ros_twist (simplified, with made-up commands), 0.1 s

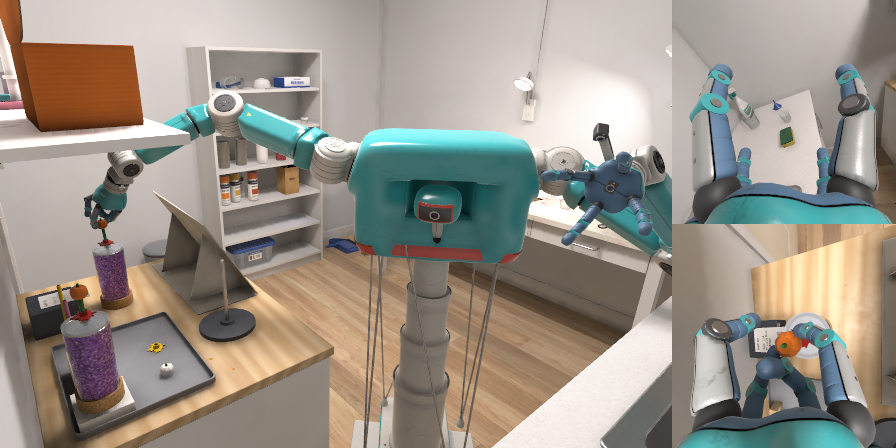R 110 -911 258, -8 -55 -83, 11 83 -55, 11, tips 0 -41 123, 23 0 126, 0 -17 79, -14 0 127. L 492 177 489, 79 -61 -7, -55 -76 34, 126, tips 0 73 123, 73 0 123, 0 -73 123, -73 0 123. Base. Camera 1153 -107 674, -93 -13 -34, -14 99 1

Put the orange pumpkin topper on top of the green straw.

right_twist: {linear: {x: 0.002, y: 0.002, z: -0.008}, angular: {x: 0.00, y: 0.00, z: 0.00}}
right_gripper: {position: 0.011}
right_thumb: {thumb_x: 0.000, thumb_y: 0.000, thumb_z: 0.000}
right_index: {index_x: 0.000, index_y: 0.000, index_z: 0.000}
right_middle: {middle_x: 0.000, middle_y: 0.000, middle_z: 0.000}
right_ring: {ring_x: 0.000, ring_y: 0.000, ring_z: 0.000}
left_twist: {linear: {x: 0.000, y: 0.000, z: 0.000}, angular: {x: 0.00, y: 0.00, z: 0.00}}
left_gripper: {position: 0.126}
left_thumb: {thumb_x: 0.000, thumb_y: 0.000, thumb_z: 0.000}
left_index: {index_x: 0.000, index_y: 0.000, index_z: 0.000}
left_middle: {middle_x: 0.000, middle_y: 0.000, middle_z: 0.000}
left_ring: {ring_x: 0.000, ring_y: 0.000, ring_z: 0.000}
cmd_vel: {linear: {x: 0.000, y: 0.000}, angular: {z: 0.00}}
